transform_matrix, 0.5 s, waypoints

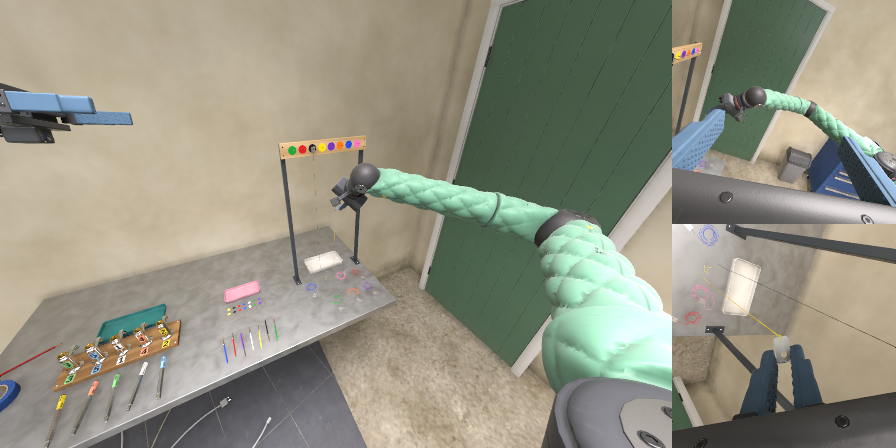R 836 -350 482, 70 8 -71, 55 58 61, 14. L 645 139 819, -2 -100 -7, -98 0 22, 110. Camera 141 -43 846, 79 -33 -51, -39 -92 0
right matrix: -0.457 0.547 0.701 0.836 0.812 0.578 0.078 -0.350 -0.363 0.605 -0.708 0.482; gripper: 0.014
left matrix: 0.217 -0.976 -0.016 0.645 -0.074 0.000 -0.997 0.139 0.973 0.218 -0.072 0.819; gripper: 0.110

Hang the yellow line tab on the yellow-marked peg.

right matrix: -0.597 0.161 0.786 0.855 0.359 0.930 0.082 -0.351 -0.717 0.331 -0.613 0.603; gripper: 0.010
left matrix: 0.216 -0.976 -0.016 0.645 -0.073 0.000 -0.997 0.139 0.974 0.217 -0.071 0.819
